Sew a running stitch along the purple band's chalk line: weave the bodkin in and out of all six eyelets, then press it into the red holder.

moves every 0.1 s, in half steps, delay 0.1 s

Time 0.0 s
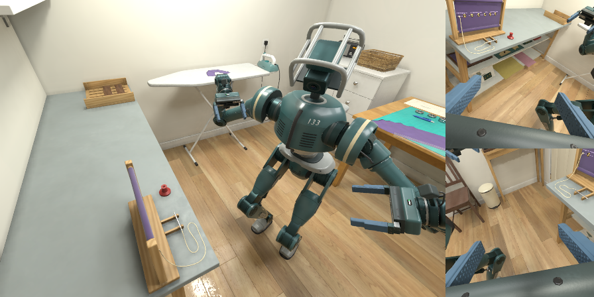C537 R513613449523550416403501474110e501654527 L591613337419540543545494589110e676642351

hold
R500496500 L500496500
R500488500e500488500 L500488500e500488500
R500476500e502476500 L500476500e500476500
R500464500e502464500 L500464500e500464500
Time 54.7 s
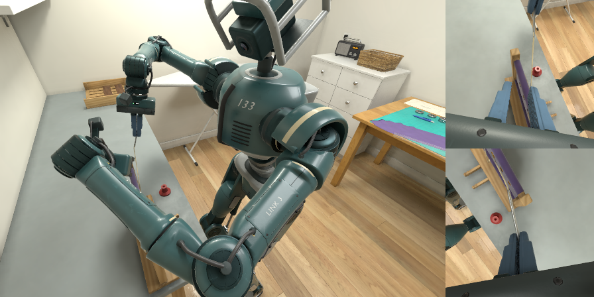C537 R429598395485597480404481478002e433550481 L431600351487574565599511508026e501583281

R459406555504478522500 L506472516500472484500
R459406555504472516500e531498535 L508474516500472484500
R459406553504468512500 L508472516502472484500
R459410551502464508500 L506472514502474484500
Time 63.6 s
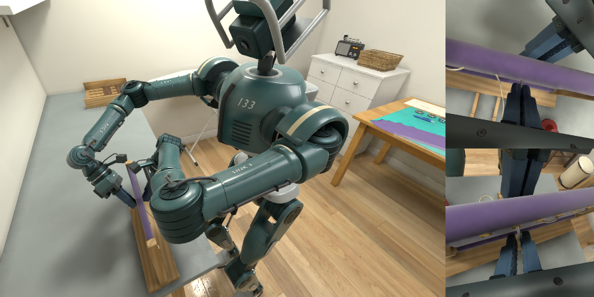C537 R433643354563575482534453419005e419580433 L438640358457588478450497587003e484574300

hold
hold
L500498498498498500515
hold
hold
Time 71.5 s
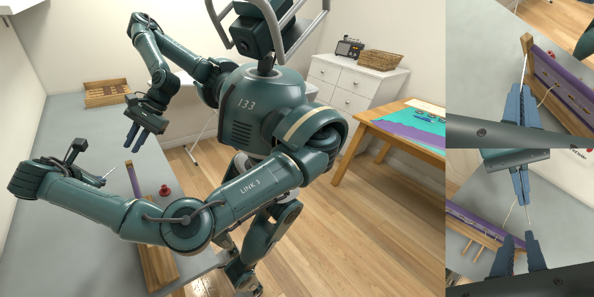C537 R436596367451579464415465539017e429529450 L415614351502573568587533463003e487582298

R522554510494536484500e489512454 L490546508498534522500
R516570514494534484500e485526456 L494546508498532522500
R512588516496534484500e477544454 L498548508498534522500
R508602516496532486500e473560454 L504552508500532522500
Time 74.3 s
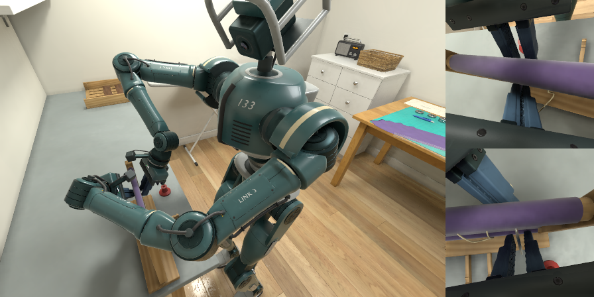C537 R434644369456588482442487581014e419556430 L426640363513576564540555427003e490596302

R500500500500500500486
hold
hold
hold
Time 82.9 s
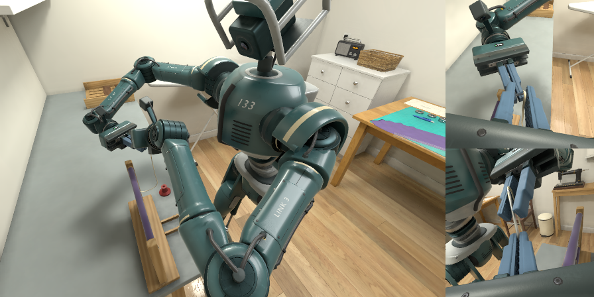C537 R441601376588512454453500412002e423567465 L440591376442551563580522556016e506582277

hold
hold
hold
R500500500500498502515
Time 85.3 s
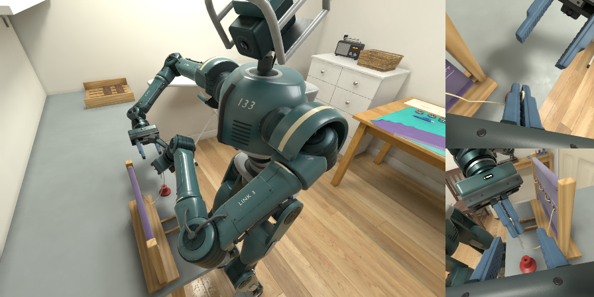C537 R437631403546534418412503452050e448570499 L441640392448579532555502583003e493604303

R511564532508524506500 L500520500
R506544522506516504500 L500508498
R502522510504508502500
L500500500
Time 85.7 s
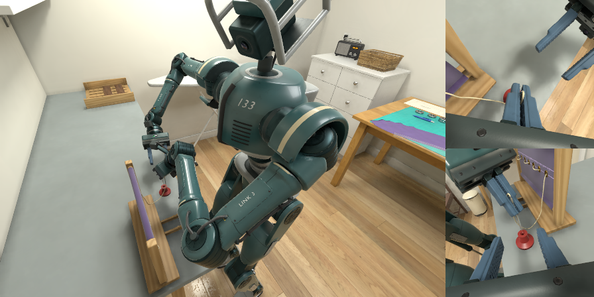C537 R439645409528541414405501469050e454571503 L441646393448579532555502584003e494607304

hold
hold
L500504500
L500508500
L500514500
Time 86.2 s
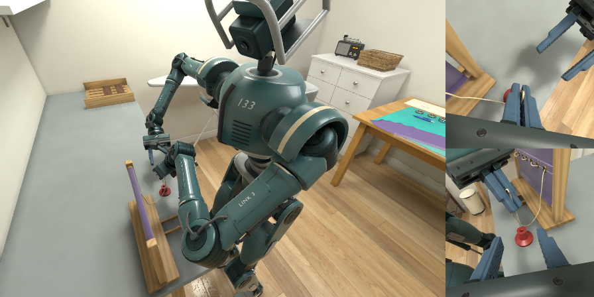C537 R439646410527542414405501470050e454571503 L441646393448579532555502583003e494607304

L500518500
L500522498
L500522498
L500524500
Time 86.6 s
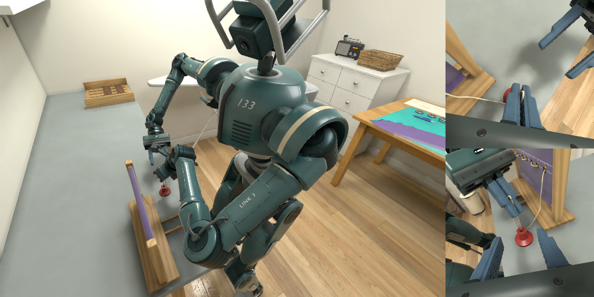C537 R439646410527542414405501470050e454571503 L441650392448579532555502583003e495608304

L500524500
L500522500
L500518500
L500512500
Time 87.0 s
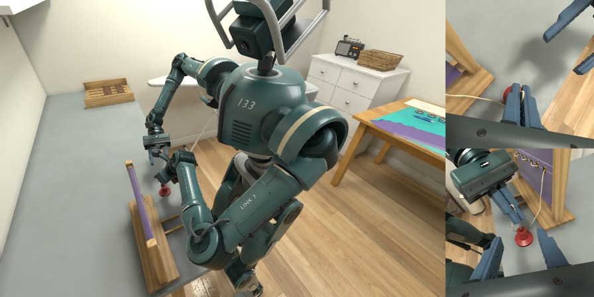C537 R439646410527542414405501470050e454571503 L442655392448579532555502583003e497611305

hold
hold
L500504498
L500500498
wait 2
L502498500500500500521
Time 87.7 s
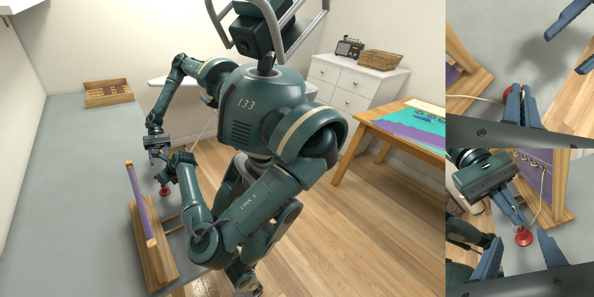C537 R439646410527542414405501470050e454571503 L441655393449580532555502583003e497611305

hold
L500498500
hold
hold
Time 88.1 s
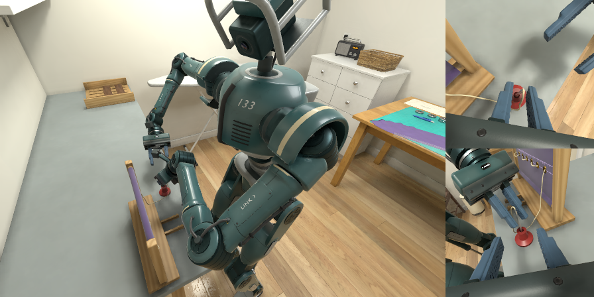C537 R439646410527542414405501470050e454571503 L442655392449580532555502583024e497611305

hold
L502496498
L506492496
L512480492
L520468488
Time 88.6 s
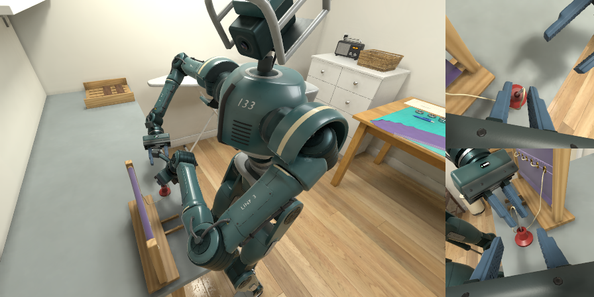C537 R439646410527542414405501470050e454571503 L442654392449580532555502583024e497611304

L530450481500500500526e500478474
L538434479e497470470
L542424479e498468472
L546416479e496466474
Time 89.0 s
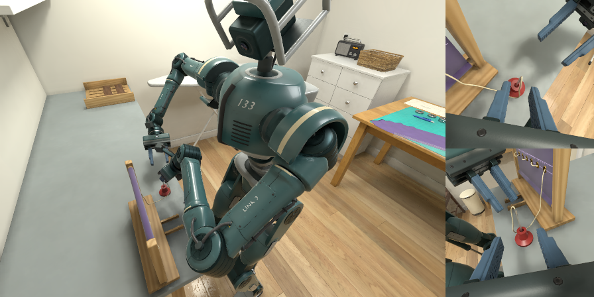C537 R439646410527542414405501470050e454571503 L448644389448579532555502583033e497607299

L542424481
L532438487
L520460492
L510480496
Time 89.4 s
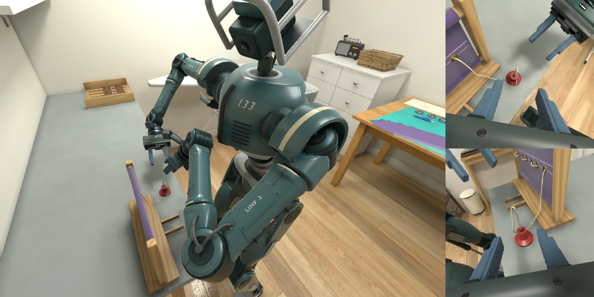C537 R439646410527542414405501470050e454571503 L456628385448579532555502583050e496600295

hold
hold
hold
L500500500
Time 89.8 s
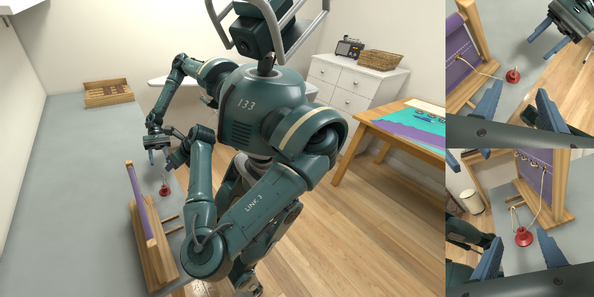C537 R439646410527542414405501470050e454571503 L458625385449579532555502584050e496599294

hold
hold
hold
hold
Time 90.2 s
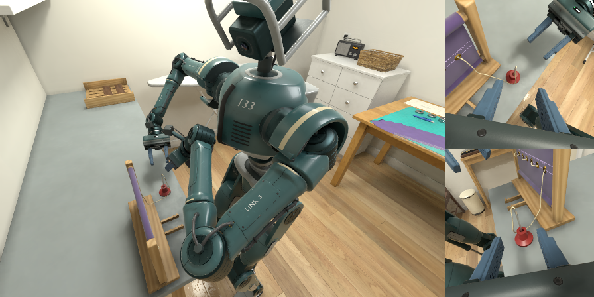C537 R439646410527542414405501470050e454571503 L458625385449579532555502584050e496599294

hold
hold
hold
hold
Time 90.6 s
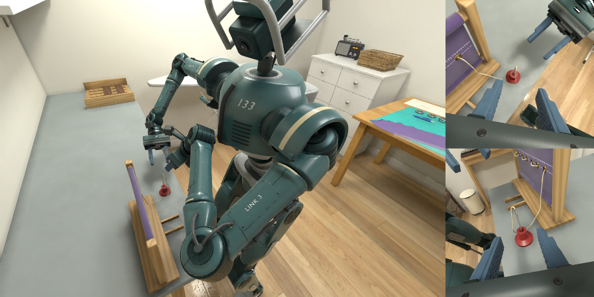C537 R439646410527542414405501470050e454571503 L458625385449579532555502584050e496599294

done
